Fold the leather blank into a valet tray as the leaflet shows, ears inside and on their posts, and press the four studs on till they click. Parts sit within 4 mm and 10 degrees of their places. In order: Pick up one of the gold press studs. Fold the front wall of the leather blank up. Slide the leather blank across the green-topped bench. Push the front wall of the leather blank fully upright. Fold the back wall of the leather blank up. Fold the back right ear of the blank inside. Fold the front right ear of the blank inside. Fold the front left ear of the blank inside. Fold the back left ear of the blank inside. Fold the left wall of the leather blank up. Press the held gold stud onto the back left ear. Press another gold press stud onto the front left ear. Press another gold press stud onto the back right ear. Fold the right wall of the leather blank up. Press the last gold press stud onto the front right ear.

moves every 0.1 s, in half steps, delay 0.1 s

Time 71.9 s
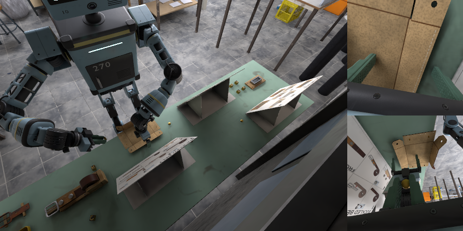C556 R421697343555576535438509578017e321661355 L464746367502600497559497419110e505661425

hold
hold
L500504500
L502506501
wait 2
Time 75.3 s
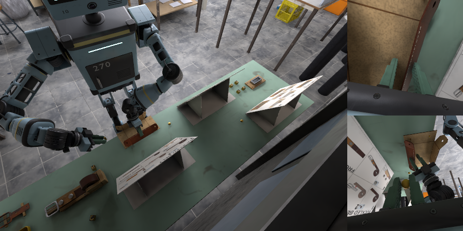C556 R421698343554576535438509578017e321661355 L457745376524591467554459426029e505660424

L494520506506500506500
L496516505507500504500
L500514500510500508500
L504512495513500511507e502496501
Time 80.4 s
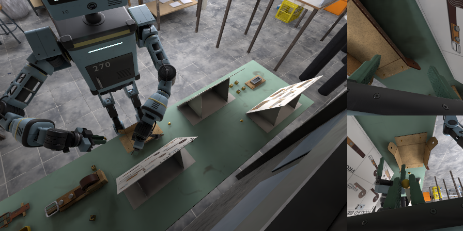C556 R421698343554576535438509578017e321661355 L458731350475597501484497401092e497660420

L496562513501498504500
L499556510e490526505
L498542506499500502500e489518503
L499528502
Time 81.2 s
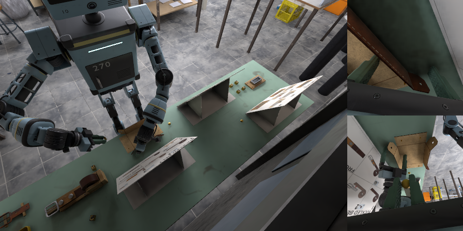C556 R421698343554576535438509578017e321661355 L458746353473596502484498401094e493667421

L484514510491540503500
L484512512488540505495
L487512515486538506500
L487510515485538508495
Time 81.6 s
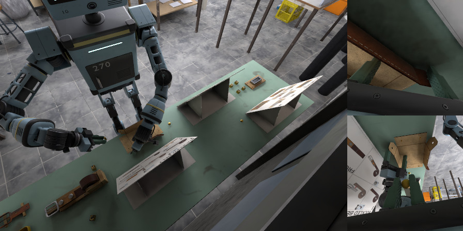C556 R421698343554576535438508578017e321661355 L455746355473596507459495409089e492668421

L489512515489536509500e516506509
L489512513491534508494
L493514517492534506500
L494514517492532506491
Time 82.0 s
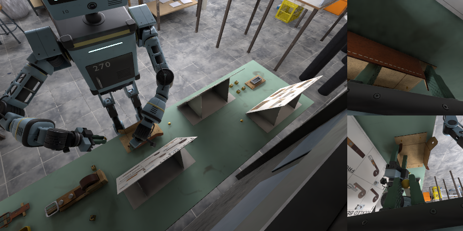C556 R421698343554576535438509578017e321661355 L453745358472596509437488424078e494668421

L498516518496530507500
L498516514496528505489
L503518516499522504500
L510520516497516503481
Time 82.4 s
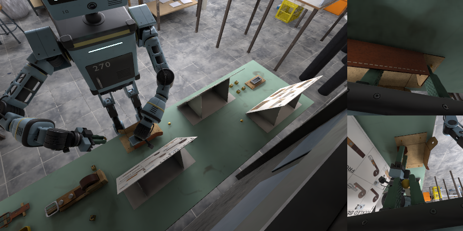C556 R421698343554576535438509578017e321661355 L453745361473595513422486439066e494668422

L515520518497508501500
L513518513499498504489
L516518509501476503500
L514516502499456502495e533506521
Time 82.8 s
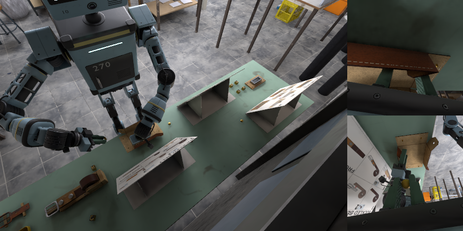C556 R421698343554576535438509578017e321661355 L454745363473595514418485444036e496668423

L516518501502448501500e533504521
L513518500502452501500e524506516
L511518504503470499500
L508518507503492499500
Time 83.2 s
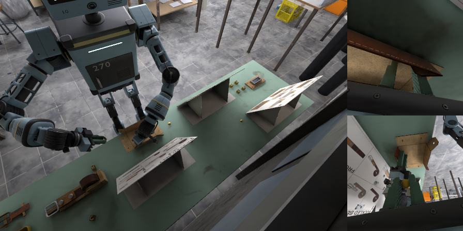C556 R421698343554576535438509578017e321661355 L456746362469595504442484420028e502668426

L505516510500518500500
L501514511500540500507
L496514511501552498500
L492514510503552497514
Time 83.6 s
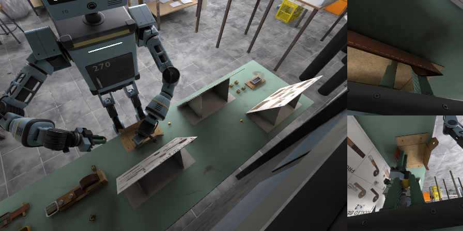C556 R421698343554576535438509578017e321661355 L456745362469595506434484427034e501668425

L491510503501534498500
L494510500500512500515
L490504492499502504500
L492500493499502502518
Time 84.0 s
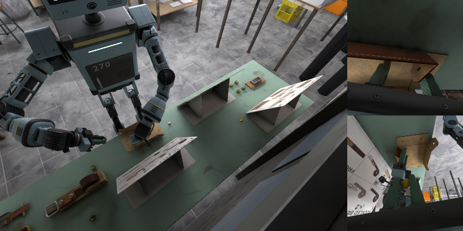C556 R421698343554576535438509578017e321661355 L453745362473595514418485445059e495668422

L487492489500502500500
L490482492501500496514
L491448495499502497500e509464490
L495422503495508496504
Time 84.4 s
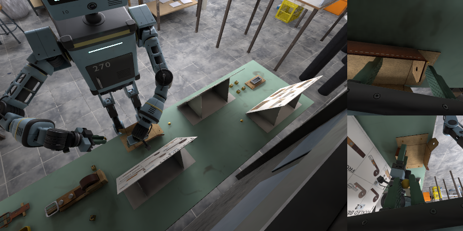C556 R421698343554576535438509578017e321661355 L451743361474595515417486446089e493667421

L493440517489518494500
L484476530483526493500
L478496535482528492500
L478500537480528491500
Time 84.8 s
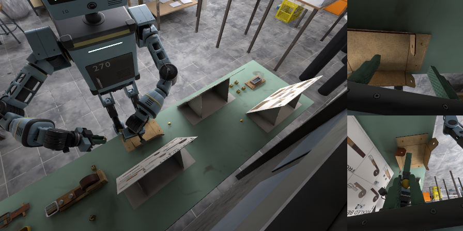C556 R421698343554576535438509578017e321661355 L449731364480597510411486457093e500659421

L478504537480528491500
L478504537482528492500
L476504536482528492500
L476502536482528492500e510484501
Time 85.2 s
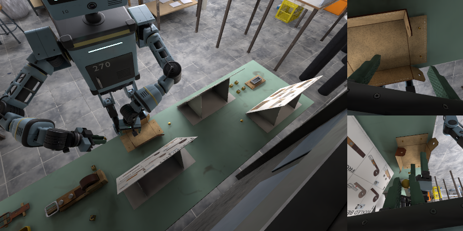C556 R421698343555576535438509578017e321661355 L444731371487599498403487479093e504657423

L476502536480528491500
L478502537480530491500
L478502537482530492500
L479502533483526493500
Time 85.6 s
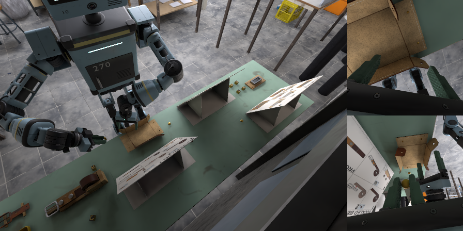C556 R421698343555576535438509578017e321661355 L438731379492599485400493503093e506654423

L485502520489516496500
hold
hold
hold
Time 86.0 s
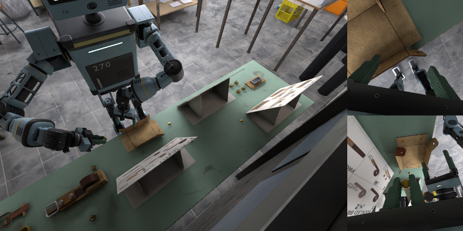C556 R421698343555576535438509578017e321661355 L435732384494597477401497516093e506653423

L503526499
L505550497
L506560500502500501500
L509556499502498501500
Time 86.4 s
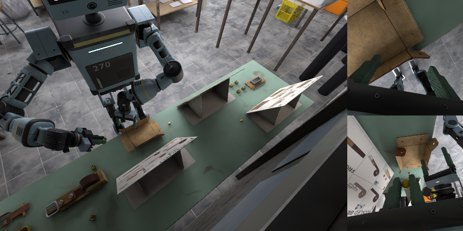C556 R421698343554576535438509578017e321661355 L436737384493597478401497516093e506657424

L504544499
L502528501
L500516500
L500518500502498501500
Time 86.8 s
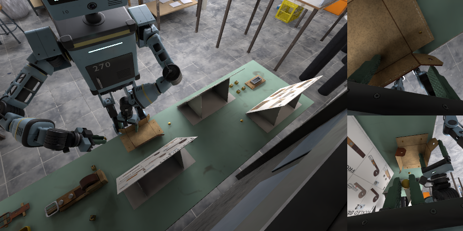C556 R421698343554576535438509578017e321661355 L437746383494597478401497515092e504662425

L501516492503484503500
L503514484501468509497
L506512481500460513500
L504512480499458515497
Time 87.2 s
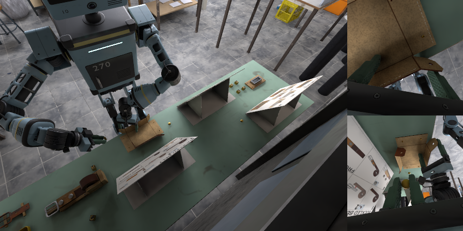C556 R421698343554576535438509578017e321661355 L438746382497598478400497503090e503663425

L508512482499460515500
L507510483497462516496
L511512485496464513500
L511512487496464511494
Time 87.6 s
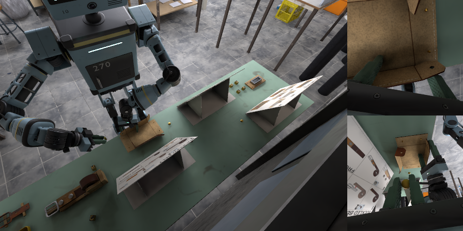C556 R421698343554576535438509578017e321661355 L439745378497597477404491473083e504666426

L513514487496466511500
L512514489496468511492
L515514492496468507500e505514510
L513516494497472503489
